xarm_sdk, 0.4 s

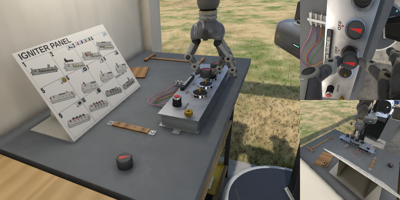R 397 -38 112, 0 0 -100, -97 26 0, 34, tips 0 -30 175, 30 95 176, 0 27 177, -30 95 176. Base. Camera 538 795 428, 8 -89 -46, -100 -5 -8
arm.set_servo_cartesian([396.6, -38.4, 111.8, 179.8, 0.0, -105.1])
arm.set_gripper_position(189)
arm.move_thumb(0.0, -30.2, 174.9)
arm.move_index(30.3, 94.8, 176.5)
arm.move_middle(0.0, 27.0, 177.2)
arm.move_ring(-30.3, 95.2, 175.9)
base.move(0.0, 0.0, 0.0)

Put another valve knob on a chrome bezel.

arm.set_servo_cartesian([395.6, -37.8, 107.6, 179.3, 0.3, -106.2])
arm.set_gripper_position(108)
arm.move_thumb(0.0, -2.8, 165.1)
arm.move_index(30.3, 94.4, 176.6)
arm.move_middle(0.0, -14.1, 158.2)
arm.move_ring(-30.3, 94.9, 176.0)
